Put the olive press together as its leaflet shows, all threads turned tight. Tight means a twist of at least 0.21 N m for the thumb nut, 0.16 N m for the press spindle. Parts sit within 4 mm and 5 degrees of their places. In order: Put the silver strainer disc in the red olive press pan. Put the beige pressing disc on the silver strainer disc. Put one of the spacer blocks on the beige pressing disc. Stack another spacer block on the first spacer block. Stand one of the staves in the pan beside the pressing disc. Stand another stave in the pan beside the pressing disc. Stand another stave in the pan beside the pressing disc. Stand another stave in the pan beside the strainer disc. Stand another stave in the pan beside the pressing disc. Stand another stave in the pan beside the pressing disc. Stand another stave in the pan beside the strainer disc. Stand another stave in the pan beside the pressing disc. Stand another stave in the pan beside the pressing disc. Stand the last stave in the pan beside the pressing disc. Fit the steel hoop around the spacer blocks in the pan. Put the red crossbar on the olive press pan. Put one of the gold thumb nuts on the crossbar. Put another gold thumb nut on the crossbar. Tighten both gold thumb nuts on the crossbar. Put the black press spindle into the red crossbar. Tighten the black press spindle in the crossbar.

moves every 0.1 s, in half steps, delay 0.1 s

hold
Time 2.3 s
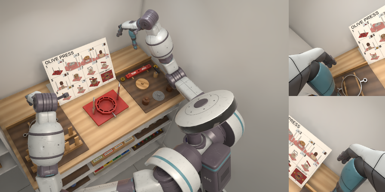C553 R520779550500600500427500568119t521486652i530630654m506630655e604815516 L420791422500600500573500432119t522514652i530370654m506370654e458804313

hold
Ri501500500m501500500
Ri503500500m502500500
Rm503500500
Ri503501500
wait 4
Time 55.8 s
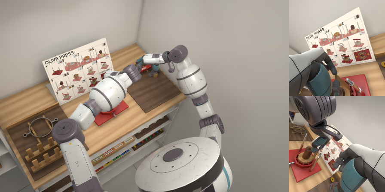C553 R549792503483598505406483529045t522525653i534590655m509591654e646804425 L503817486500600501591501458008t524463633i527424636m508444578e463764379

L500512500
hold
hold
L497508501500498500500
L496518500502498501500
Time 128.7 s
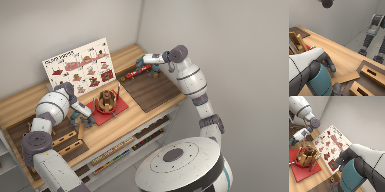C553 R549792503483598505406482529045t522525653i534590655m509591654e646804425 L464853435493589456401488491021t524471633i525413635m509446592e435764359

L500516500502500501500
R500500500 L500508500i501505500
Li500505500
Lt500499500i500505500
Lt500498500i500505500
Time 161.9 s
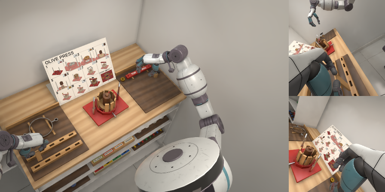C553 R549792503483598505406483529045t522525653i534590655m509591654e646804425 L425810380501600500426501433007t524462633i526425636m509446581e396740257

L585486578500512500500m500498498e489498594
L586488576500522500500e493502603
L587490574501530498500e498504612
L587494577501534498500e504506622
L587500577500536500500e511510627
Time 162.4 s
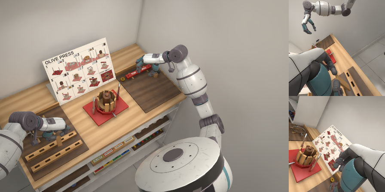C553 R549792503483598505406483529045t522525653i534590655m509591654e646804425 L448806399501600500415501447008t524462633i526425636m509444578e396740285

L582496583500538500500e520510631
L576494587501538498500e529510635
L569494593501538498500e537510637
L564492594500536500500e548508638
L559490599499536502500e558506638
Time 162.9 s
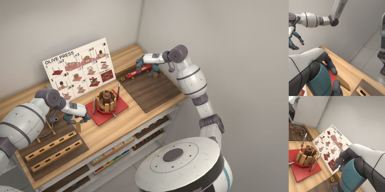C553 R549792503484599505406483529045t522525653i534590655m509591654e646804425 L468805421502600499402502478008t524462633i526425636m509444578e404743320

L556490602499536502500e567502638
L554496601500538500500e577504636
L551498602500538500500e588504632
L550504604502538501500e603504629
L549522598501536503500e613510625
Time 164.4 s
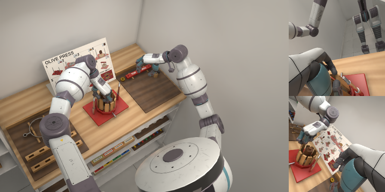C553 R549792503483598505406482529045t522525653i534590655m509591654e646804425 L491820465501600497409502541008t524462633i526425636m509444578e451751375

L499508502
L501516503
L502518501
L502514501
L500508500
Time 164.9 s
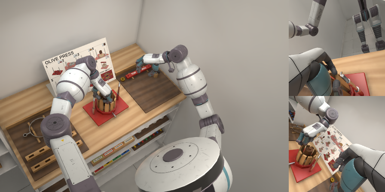C553 R549792503483598505406483529045t522525653i534590655m509591654e646804425 L491822465501600497409502541008t524462633i526425636m509444578e452753375

L500504500
hold
hold
L500508500
L500516500t500495499i501504498
L500518500t500498499i500502499
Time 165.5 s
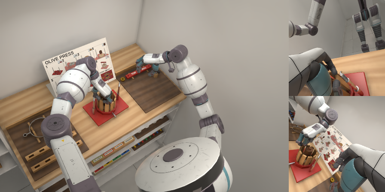C553 R549792503483598505406482529045t522525653i534590655m509591654e646804425 L491824465500600497409502541008t524462633i526425636m509444578e452754375

L500512500t500501500i500499500
hold
L500502500t500502500i500498500
Lt500503500i499495500m500501505
Lt500505500i499494500m500502509
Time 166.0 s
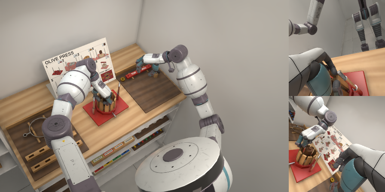C553 R549792503483598505406482529045t522525653i534590655m509591654e646804425 L491826465501600497409502541010t524464633i526423636m509444578e453755375

L500498500t500503500m500501510
L500492500t500501500m500501509
L500472500500496500500m500500506
L500452500500492500500m500500504e483472494
L498438499500482500500e469464485
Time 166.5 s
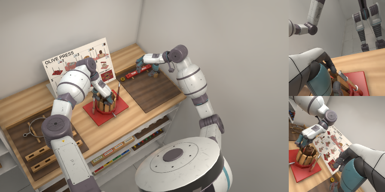C553 R549792503483598505406482529045t522525653i534590655m509591654e646804425 L491823465500600497408502539014t524466633i526418636m509446591e451752375

L496432498498474499500e458466476
L489434495499470497500e449470467
L480436491501470498500
L476442491501474498500
L479458488501480498500
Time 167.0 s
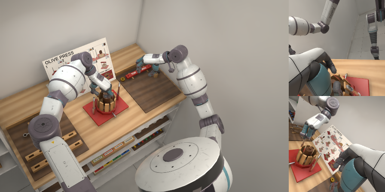C553 R549792503483598505406482529045t522525653i534590655m509591654e646804425 L488806464501600497401501517014t524466633i526418636m509446592e439744367

L488480492499488497500
hold
hold
hold
hold
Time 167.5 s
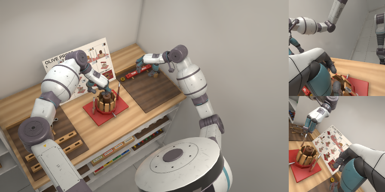C553 R549792503483598505406483529045t522525653i534590655m509591654e646804425 L486802463502600497400503510014t524466633i526418636m509446592e436743365

Lt500503504i500495506m499500505
Lt500515516i501480517m499498525
Lt501532520i504464519m498473551
Lt500537515i505464511m500434555
Lt498531504i507474501m501435536
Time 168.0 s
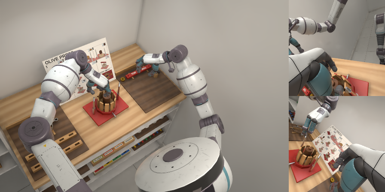C553 R549792503483598505406482529045t522525653i534590655m509591654e646804425 L486802463502600497401503510055t525488652i527389655m507435631e436743365

Lt497517499m503454512
Lt497509498i503494499m502477500
hold
Li501499500
Lm500498500
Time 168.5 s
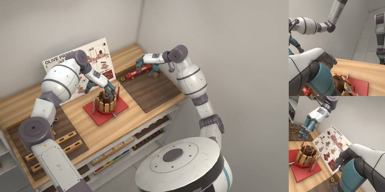C553 R549792503483598505406482529045t522525653i534590655m509591654e646804425 L486802463502600497401503510119t521513652i533370654m509371654e436743365

R496500498t500501500i500498500m500498500 L496500498500498500500t500499500i500502500m500502500
R474500485500502500500t500505500i500495500m500495500 L477498489502486501500t500495501i500505501m500506500
R446498470 L454494476502474501500t500492501i500508501m500510500e447492448
R416496453499504497500t500501500i500499500m501500500 L434494466500466500500t500490501i500509500m500511500e435490432
R400496446499508497500t500504499i499498499m500498499 L428494461501464498500t500489500i500510500m500511500e434492424
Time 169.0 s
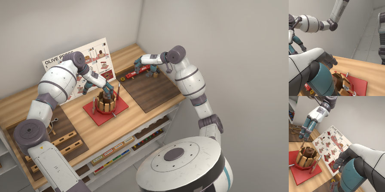C553 R543792499483598505406483530037t522529653i534586655m509587654e641805426 L480801460502600498400502498110t521507653i533377655m509377654e427742356

R396500444499508497500t499500500i499500500m500499500 L428502461501464498500t500489500i500510500m500511500e436498421
R400498446499508497500t500503500i500498500 L431502463501464498500t500489500i500511500m500511500e440498421
R401498448501508498500t500508499i500496500m500496500 L435500465501462498500t500489500i500511500m500511500e447496421
R399502448501508498500t501515497i500492499m499493498 L435500465501462498500t500489500i500511500m500511500e452494420
R397508447498506499500t500499500i500501500m500501500 L431500463503464499500t500489500i500511500m500512500e455492421
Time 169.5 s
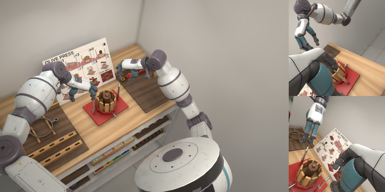C553 R516792485487599506408485537029t522534653i533583654m509584654e624809430 L462801451503600499407502465076t521491653i533394655m509394654e412741336

R396514448498506499500 L429502462503464499500t500490500i500511500m500512500e460492421
R398520449499508497500 L430506465501462498500t500490500i500511500m500512500e464494423
R400520450501508498500 L432506466500462500500t500491500i500511500m500511500e467492425
R400524450501508498500i500501500 L433512464500464500500t500491500i500505500m500505500e471492426
R400524450499508497500 L435514465502464501500t500493500i500505500m500504500e474492428
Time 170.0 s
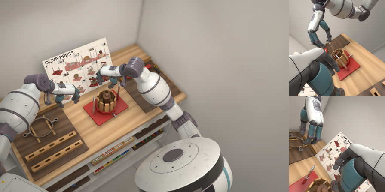C553 R489796472489599505411488544034t521531653i534585654m509586654e603813430 L445802442504600500424503436044t521476653i533411655m509412654e402739316

R400522450498506499500 L435516465502464501500t500497500i500503500m500501500e478492430
R401528448498506499500 L435522465503462499500t500501500i500501500e481494433
R402532449501508498500 L435526465503462499500t500497500i500502500m500502500
R401532451501508498500 L436522467502464501500t500499500i500501500m500501500
R403536452500508500500 L437522466500464500500t500498500
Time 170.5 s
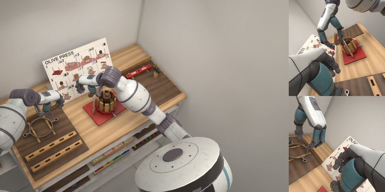C553 R463803460492600505414491550034t521531653i534586654m509586654e580816426 L427807433503600503449504414036t521471653i533414655m509415654e398737299

R405540453498508499500 L437524466500462500500m500499500e492488447
R409548454499508497500 L437526466502462501500e493486450
R411556455501506498500 L438524468502464501500e495488454
R420572460500506500500e461500484 L438530466502464501500
R429580464500508500500e480486506 L438530466501462503500
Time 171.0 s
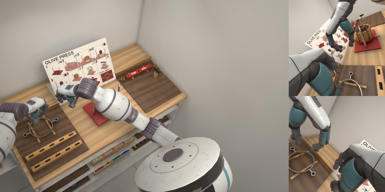C553 R439816448494600504417493555034t521531653i534586654m509586654e563817418 L411814424503600504480504402035t521470653i533415655m509414654e396735287

R446590474500508500500e490490506 L442534468499462502500
R460598481498508499500e491508487 L445538472502464501500
R477590489 L450546474502464501500
R487570494 L454556476499462502500
R496538498500502500500 L463560480499462502500
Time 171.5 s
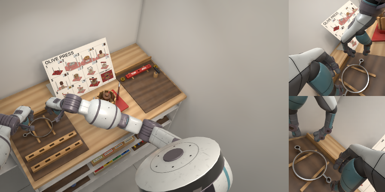C553 R427838442496600503420495560034t521531653i534586654m509586654e561818416 L396824417501600505514505401035t521470653i533415655m509414654e395737280

L473564487501464503500
R502502501 L486564493501472503500
L493558497501480503500e502532510
L496538498
hold
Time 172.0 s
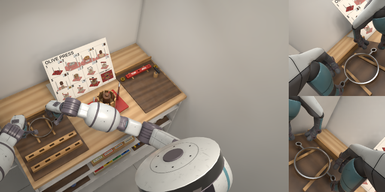C553 R427841442496600503421495561034t521531653i534586654m509586654e561819415 L390840414498600505539505408035t521470653i533415655m509414654e396745281

L500500500500500500500
L503500499
hold
hold
R499516502499498502500t500502500i500497500m500497500 L500516500t500496500i500504500m500503500
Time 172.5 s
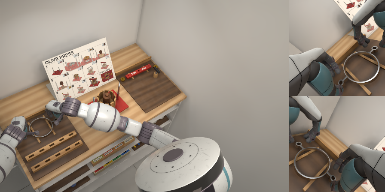C553 R427841442496600503421495561034t521531653i534586654m509586654e561819415 L391840414498600505539506408035t521470653i533415655m509414654e396745281

R499530502t500504500i500496500m500496500 L501530498t500495500i500505500m500505500
R500540500i500496500m500495500 L502540496t500495500i500505500
R498530499t500503500i500495500m500495500 L498530499t500495500i500505500m500505500
R500518500t500503500i500496500m500495500 L498520499t500496500i500505500m500505500
R500510500i500495500m500495500 L500508500t500496500i500505500m500505500
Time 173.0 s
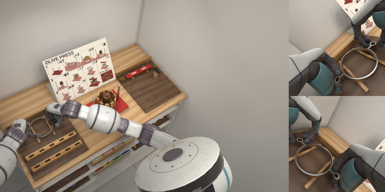C553 R427848442495600502420495560025t522535653i534580655m509580654e562821413 L391848414498600505539505408023t521464653i533421655m509420654e396749282

Rt500503500i500495500m500495500 L502502501t500496500i500505500m500505500
Rt500503500i500495500m500495500 Lt500496500i500505500m500505500
Rt500503500i500495500m500495500 Lt500495500i500503500m500505500
Rt500503500i500495500m500495500 Lt500501500i500500499m500505500
Rt500499500i500499500m500499500 Lt500494498i500504499m500502499
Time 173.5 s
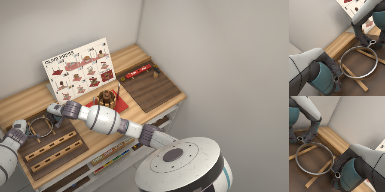C553 R427849442495600503420495560015t522538653i534574655m509573655e562821413 L391848414498600505539506408014t521461654i534426655m509427655e396749282

Rt500507498i499497498m500498498 Lt501486496i499507498m500504497
Rt501516496i499494498m499495497 Lt502483495i499509498m499505497
R500500500t502522493i498491497m499492496
Rt502520494 Lt501483495i498509497m499507497
Rt502519494i498489496m500490496 L500500500t501482494i498511496m500507497
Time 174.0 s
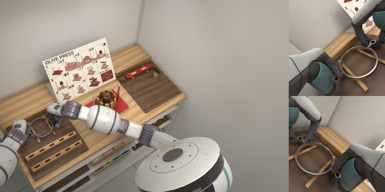C553 R427849442495600503420495560011t522541653i533573655m509572654e562822413 L391848414498600505539506408011t522459653i534426655m508428654e396749282

R500494500 L500494500t502480494i498512496m500507497
R500488500 L500488500t502479493m500508497
R500476500 L500476500
R500470500 L500470500
R501476498 L500478500
L500492500498500499500
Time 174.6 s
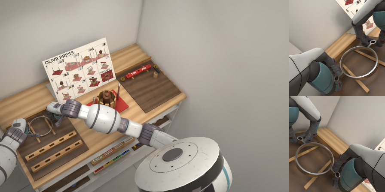C553 R427844442495600503420494560011t522540653i534572654m509572654e562820414 L390843414498600505539506408010t522459653i534427655m509429654e396747281

hold
hold
hold
hold
L503500499
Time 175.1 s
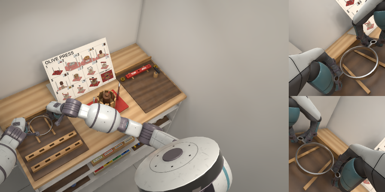C553 R427844442495600503420495560011t522540653i534572654m509572654e562820414 L390843414499600505539505408010t522458653i534427655m509429654e396747281

R499500497 L503500499
hold
hold
hold
R508474506 L511474505e499482502
R521448512 L524448514e497472505
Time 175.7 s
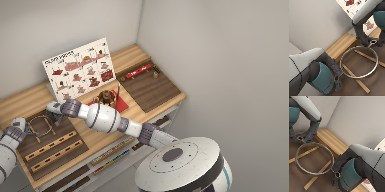C553 R427844442495600503420495560011t522540653i534572654m509572654e562820415 L391843414499600505539505408010t522459653i534427655m509429654e396746281

R540426528 L544426528e498468513
R560432537500498500500 L562430536e501476527
R569430546 L573430546500500500500e500476538
R572430550500498500500e552474545 L576430549e503474546
R574438549498498499500 L580438547498498499500e503478550
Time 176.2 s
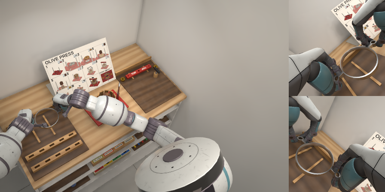C553 R440826450495600503420494560011t522540653i533572654m509572654e572815424 L404826422498600505540505408010t522459653i534427655m509429654e396740288

R574434549 L581434548e506476552
R578438546498498499500 L583438544e508476557
R580438547500496500500 L585438545500500500500i497513495m500507497e510474558
R582442546 L587442546500498500500e512474563
R581442548 L587444546e515474567
